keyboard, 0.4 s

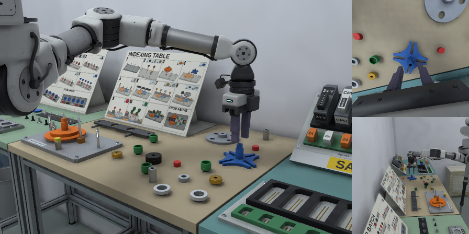R 169 294 891, 0 100 0, 67 0 75, 38. Base. Camera 368, 0 26 97, 100 2 0

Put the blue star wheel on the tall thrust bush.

> f22 w1
